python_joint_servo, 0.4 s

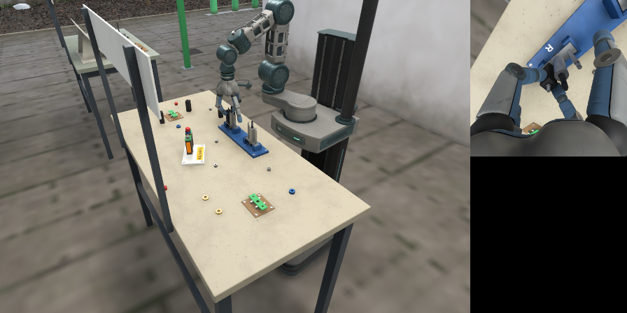R joints 80 -70 -11 137 0 53 -4, 322 -206 97, 0 0 -100, 99 -10 0, 16, tips 0 -17 156, 97 0 156, 0 18 156, -97 0 156. Torso joints 574. Base. Camera 1042 829 732, -48 -66 -58, -80 60 -2
arm.servo_j([1.399, -1.227, -0.189, 2.399, 0.006, 0.931, -0.073])
arm.gripper.move(0.016)
arm.move_thumb(0.000, -0.017, 0.156)
arm.move_index(0.097, 0.000, 0.156)
arm.move_middle(0.000, 0.018, 0.156)
arm.move_ring(-0.097, 0.000, 0.156)
torso.move(0.574)
base.move(0.000, 0.000, 0.000)

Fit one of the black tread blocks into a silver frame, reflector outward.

arm.servo_j([1.399, -1.227, -0.187, 2.400, 0.006, 0.928, -0.078])
arm.gripper.move(0.026)
arm.move_thumb(0.000, -0.024, 0.157)
arm.move_index(0.099, 0.000, 0.155)
arm.move_middle(0.000, 0.024, 0.157)
arm.move_ring(-0.099, 0.000, 0.155)
